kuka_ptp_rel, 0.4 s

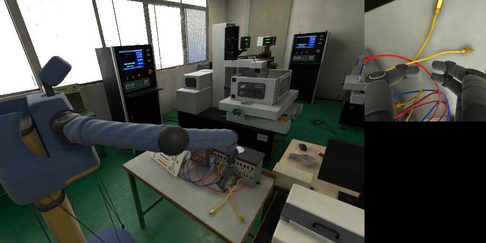R joints 100 66 -124 77 -67 11 -65, 723 -735 946, -1 3 -100, -97 24 2, 25, tips 0 -24 159, 15 23 160, -15 23 160. Torso joints 837. Base. Camera -8 -1223 1787, 58 71 -40, 75 -66 -7

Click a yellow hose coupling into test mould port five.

PTP_REL {A1 1.56, A2 2.55, A3 -1.50, A4 4.37, A5 0.05, A6 -2.76, A7 -26.68}
GRIP(24.5)
SET_torso({t1 -1.8})
